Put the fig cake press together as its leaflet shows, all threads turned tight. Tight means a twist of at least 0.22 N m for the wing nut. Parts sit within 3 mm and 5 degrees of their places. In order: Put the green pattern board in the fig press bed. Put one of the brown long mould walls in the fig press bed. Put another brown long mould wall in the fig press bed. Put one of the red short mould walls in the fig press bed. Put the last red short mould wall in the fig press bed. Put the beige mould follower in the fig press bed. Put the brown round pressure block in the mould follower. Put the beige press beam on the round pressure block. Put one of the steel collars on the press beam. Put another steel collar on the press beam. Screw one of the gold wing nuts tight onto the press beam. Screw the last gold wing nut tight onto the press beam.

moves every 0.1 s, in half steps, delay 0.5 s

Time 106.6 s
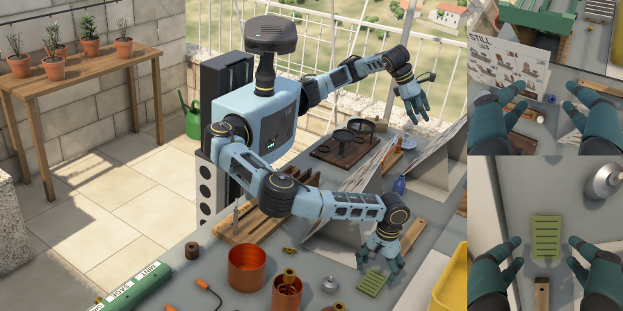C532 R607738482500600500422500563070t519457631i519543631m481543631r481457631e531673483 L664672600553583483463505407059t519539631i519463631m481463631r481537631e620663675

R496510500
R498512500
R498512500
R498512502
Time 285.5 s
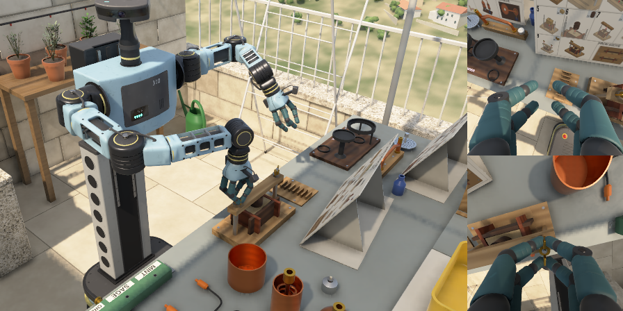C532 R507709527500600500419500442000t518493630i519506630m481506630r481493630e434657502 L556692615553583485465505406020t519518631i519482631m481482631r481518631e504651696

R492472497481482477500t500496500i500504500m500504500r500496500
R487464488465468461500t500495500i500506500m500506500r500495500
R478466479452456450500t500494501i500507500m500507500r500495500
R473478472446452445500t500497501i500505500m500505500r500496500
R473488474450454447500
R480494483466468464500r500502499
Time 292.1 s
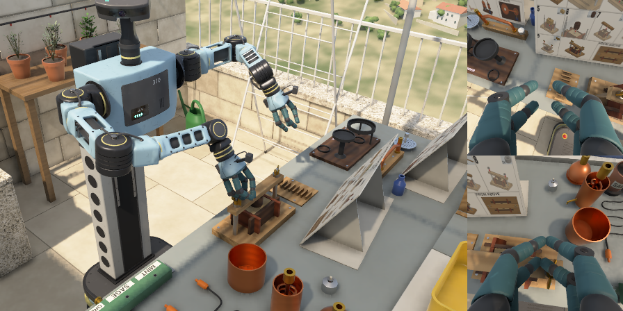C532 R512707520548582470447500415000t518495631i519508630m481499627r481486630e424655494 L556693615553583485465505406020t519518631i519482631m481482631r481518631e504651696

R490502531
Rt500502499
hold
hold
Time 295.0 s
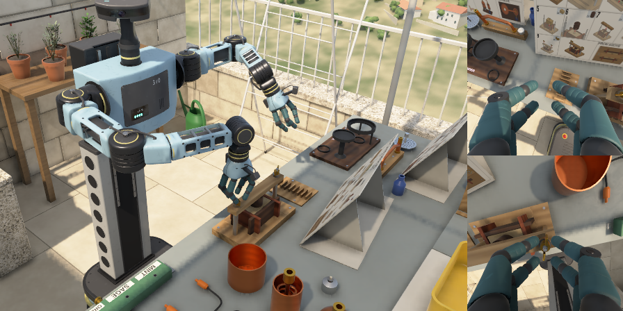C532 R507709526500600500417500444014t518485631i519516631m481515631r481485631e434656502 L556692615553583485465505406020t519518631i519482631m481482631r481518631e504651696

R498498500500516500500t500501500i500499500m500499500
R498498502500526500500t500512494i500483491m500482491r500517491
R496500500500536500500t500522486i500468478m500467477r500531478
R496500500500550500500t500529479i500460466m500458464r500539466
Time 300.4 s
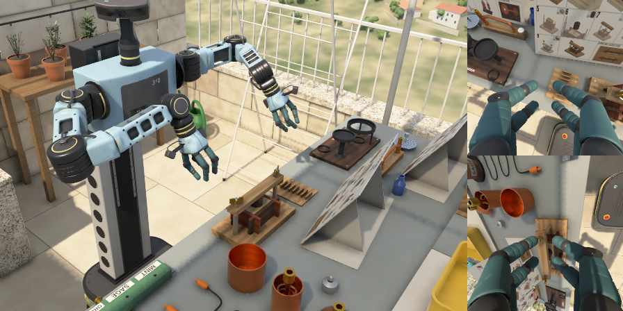C532 R484687526539592490433536565020t519482631i519518631m481518631r481482631e404652485 L556692615553583485465505406020t519518631i519482631m481482631r481518631e504651696

hold
hold
hold
hold
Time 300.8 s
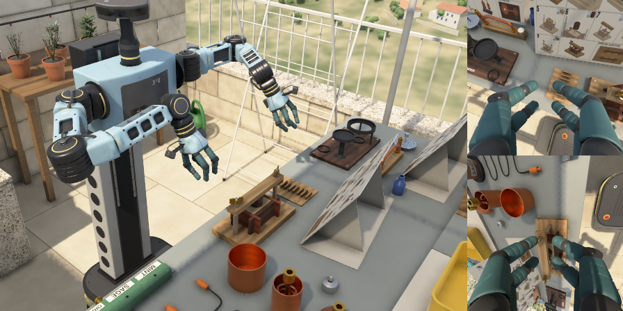C532 R484687526539592490433535565020t519482631i519518631m481518631r481482631e404652485 L556692615553583485465505406020t519518631i519482631m481482631r481518631e504651696

done
